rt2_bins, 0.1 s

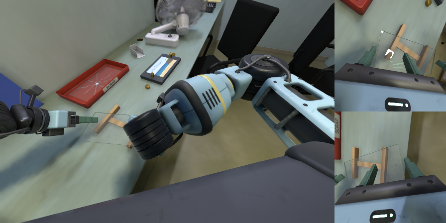R 431 9 826, 57 5 -82, -29 -92 -25, 75. L 499 240 826, 43 -37 -82, -30 -92 26, 74. Base. Camera 219 -15 1186, 58 -12 -81, -21 -98 0

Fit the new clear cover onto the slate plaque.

0 128 129 122 128 128 128 81 128 128 122 128 128 127 83 128 128 128
